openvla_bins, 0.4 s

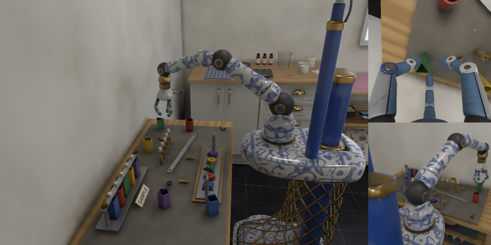R -105 -55 1626, -1 88 47, -32 44 -84, 41, tips 0 -29 147, 25 14 146, -25 14 146. Base. Camera 1681, -4 -89 -45

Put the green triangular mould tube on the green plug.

99 128 139 129 143 139 74 128 128 128 128 128 128 128 128 128 128 128 128
